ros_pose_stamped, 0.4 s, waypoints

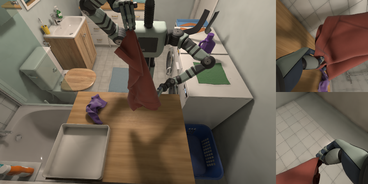R 528 -77 1582, 70 30 -65, 59 27 76, 0, tips 6 39 102, 17 38 104, 2 48 108, -11 38 103. L 464 9 1087, 8 -97 23, -89 3 45, 0, tips 19 -58 94, 16 -69 108, 5 -30 100, -10 -56 103. Base. Camera 983 -41 1821, -58 -2 -81, -4 100 0
right_pose: {position: {x: 0.5281, y: -0.0771, z: 1.5821}, orientation: {x: 0.495, y: 0.761, z: 0.347, w: 0.234}}
right_gripper: {position: 0.0000}
right_thumb: {thumb_x: 0.0064, thumb_y: 0.0390, thumb_z: 0.1019}
right_index: {index_x: 0.0175, index_y: 0.0379, index_z: 0.1038}
right_middle: {middle_x: 0.0022, middle_y: 0.0476, middle_z: 0.1077}
right_ring: {ring_x: -0.0105, ring_y: 0.0377, ring_z: 0.1026}
left_pose: {position: {x: 0.4638, y: 0.0086, z: 1.0868}, orientation: {x: 0.544, y: -0.299, z: 0.435, w: 0.652}}
left_gripper: {position: 0.0000}
left_thumb: {thumb_x: 0.0187, thumb_y: -0.0575, thumb_z: 0.0944}
left_index: {index_x: 0.0162, index_y: -0.0690, index_z: 0.1078}
left_middle: {middle_x: 0.0046, middle_y: -0.0295, middle_z: 0.1004}
left_ring: {ring_x: -0.0104, ring_y: -0.0558, ring_z: 0.1026}
base: {forward: 0.0000, left: 0.0000, turn_left: 0.000}

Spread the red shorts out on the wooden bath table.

right_pose: {position: {x: 0.5244, y: -0.1165, z: 1.5546}, orientation: {x: 0.492, y: 0.773, z: 0.334, w: 0.222}}
right_thumb: {thumb_x: 0.0188, thumb_y: 0.0745, thumb_z: 0.0764}
right_index: {index_x: 0.0151, index_y: 0.0168, index_z: 0.0902}
right_middle: {middle_x: 0.0049, middle_y: 0.0276, middle_z: 0.0964}
right_ring: {ring_x: -0.0105, ring_y: 0.0376, ring_z: 0.1026}
left_pose: {position: {x: 0.4619, y: 0.0425, z: 1.1224}, orientation: {x: 0.584, y: -0.380, z: 0.443, w: 0.563}}
left_thumb: {thumb_x: 0.0182, thumb_y: -0.0716, thumb_z: 0.0819}
left_index: {index_x: 0.0164, index_y: -0.0554, index_z: 0.1070}
left_middle: {middle_x: 0.0050, middle_y: -0.0251, middle_z: 0.0975}
base: {forward: -0.0001, left: 0.0000, turn_left: 0.000}
